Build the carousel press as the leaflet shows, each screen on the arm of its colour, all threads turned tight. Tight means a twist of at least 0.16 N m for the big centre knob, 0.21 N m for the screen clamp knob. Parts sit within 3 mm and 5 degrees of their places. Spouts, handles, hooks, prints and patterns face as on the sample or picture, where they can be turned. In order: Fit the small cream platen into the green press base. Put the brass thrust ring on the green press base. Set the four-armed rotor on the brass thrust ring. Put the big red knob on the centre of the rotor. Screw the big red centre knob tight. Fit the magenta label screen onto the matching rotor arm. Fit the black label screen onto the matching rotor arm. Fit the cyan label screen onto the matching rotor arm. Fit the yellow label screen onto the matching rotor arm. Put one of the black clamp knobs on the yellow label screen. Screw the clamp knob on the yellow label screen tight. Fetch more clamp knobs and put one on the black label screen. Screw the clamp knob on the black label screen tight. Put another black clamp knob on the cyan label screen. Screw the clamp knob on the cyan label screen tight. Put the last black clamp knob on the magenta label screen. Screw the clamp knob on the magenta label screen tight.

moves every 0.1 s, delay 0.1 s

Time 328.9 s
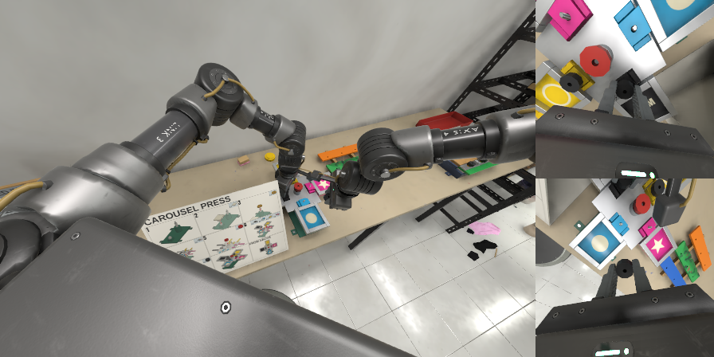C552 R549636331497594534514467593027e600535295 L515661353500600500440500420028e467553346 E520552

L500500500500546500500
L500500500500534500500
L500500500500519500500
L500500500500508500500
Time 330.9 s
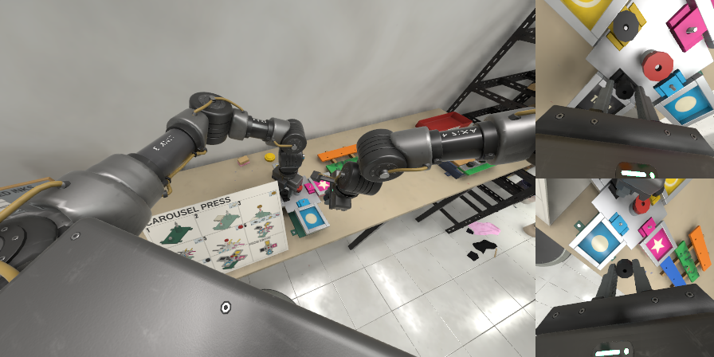C552 R549636331497594534514467593027e600536295 L515662353500600500590500456038e460569347 E520552

L500499500500441500500
L501499500500441500500e500499500
L500500500500442500500
L500500500500442500500e501498500
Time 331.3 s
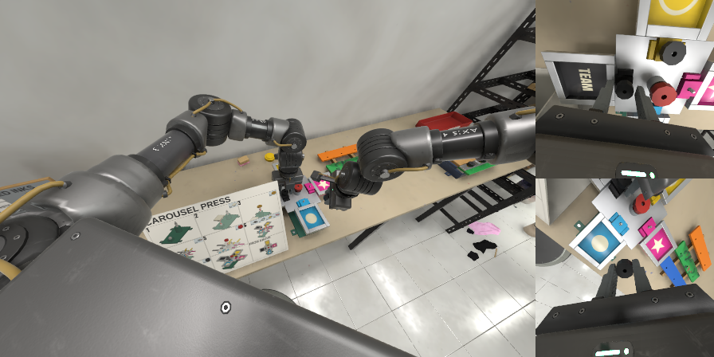C552 R549636331497594534514467593027e600536295 L515661353500600500593500536038e459569347 E520552

L499500499500441500500e499500500
L500500499500443500500e500497500
L500500499500452500500
L500500500500463500462e501499500
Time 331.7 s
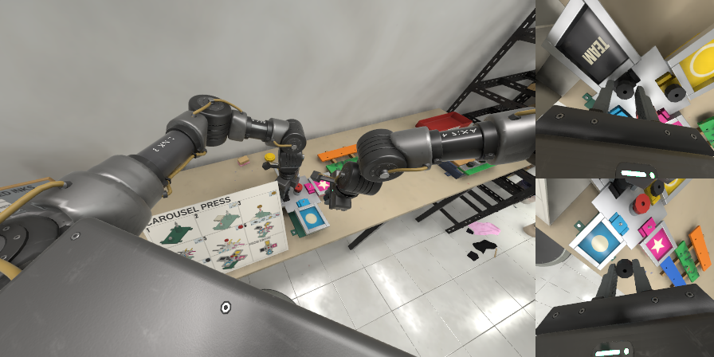C552 R549636331497594534514467593027e600536295 L515662353500600500548500588038e459569347 E520552

L500500500500479500500
hold
hold
L500499500500502500500
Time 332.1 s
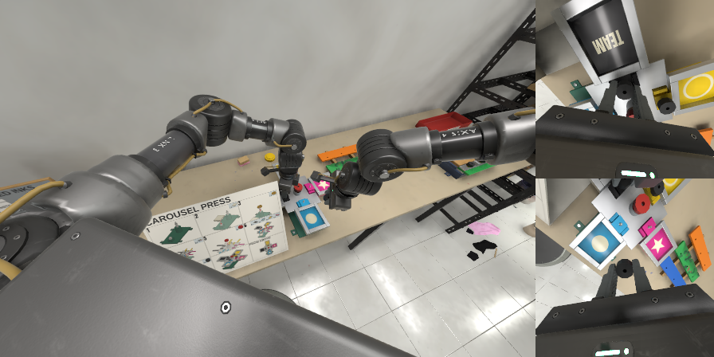C552 R549637331497594534514467593027e600536295 L515662353500600500524500597027e460569347 E520552

L500499500500513500500
L500499500500526500500
L500499500500541500500
L500500500500551500500e506485501
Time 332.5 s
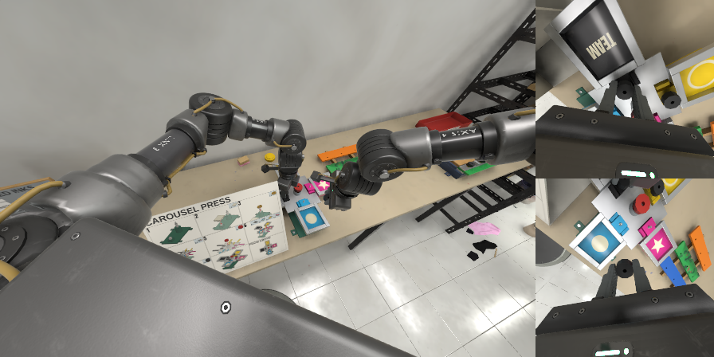C552 R549637331497594534514467593027e600536295 L515662353500600500554500584027e460567347 E520552

L500500499500557500500
L500500499500558500500
L500500500500558500500
L500500500500558500500
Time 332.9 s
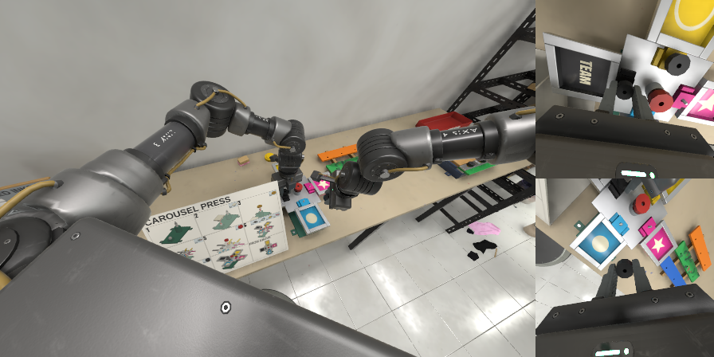C552 R549636331497594534514467593027e600536295 L515661353500600500596500529027e462562347 E520552

L500500500500558500500
L500500500500558500500e511483499
L500500500500559500500
L500500500500559500500e506491499
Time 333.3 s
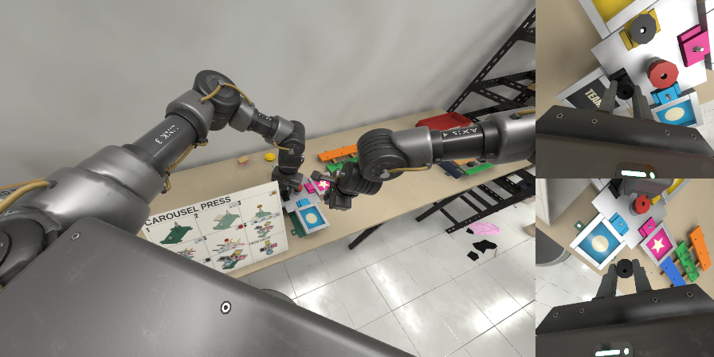C552 R549636332497594534514467593027e600536295 L515661353500600500586500450027e465556347 E520552

L500500500500558500500e503496499
L500500500500559500500e502498500
L500500500500558500500e501500500
L500500500500558500500e500501500
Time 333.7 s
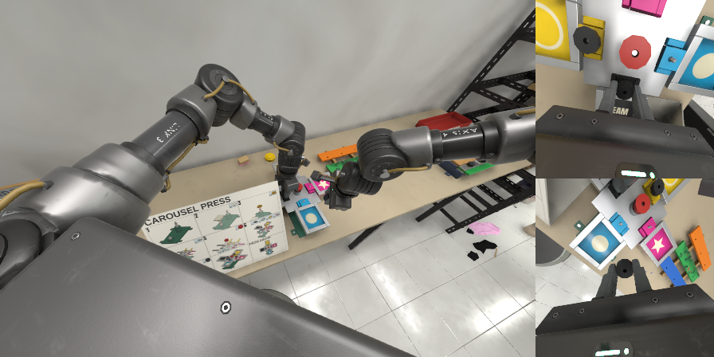C552 R549636331497594534514467593027e600536295 L515661353500600500522500402027e467553346 E520552

Re501500500 L500500501500558500500e499501500
Re501501500 L500500501500559500500e499501500
L500500500500558500500e500501500
L500500500500556500500e500501501
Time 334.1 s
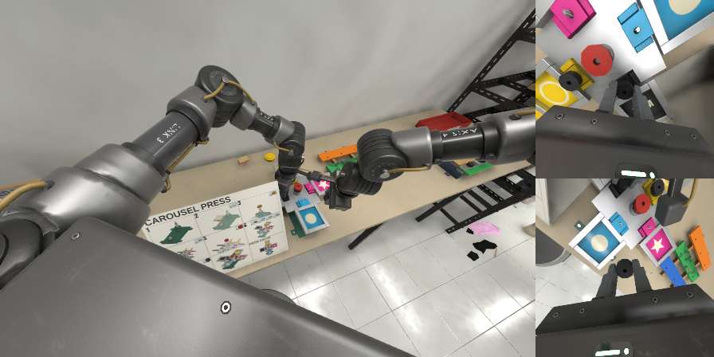C552 R549636332497594534514467593027e600536295 L515662353500600500444500417027e467554346 E520552

L500500500500548500500
L500500500500537500500
L500500500500521500500
hold
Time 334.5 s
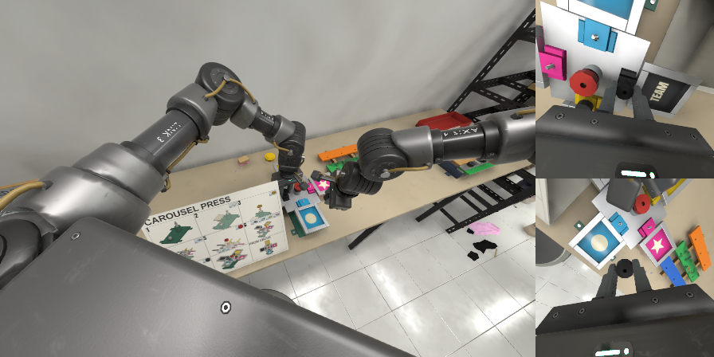C552 R549636332497594534514467593027e600536295 L515661353500600500406500467027e468552346 E520552

L500500500500501500500
hold
hold
L500500500500488500511
L500500500500474500500
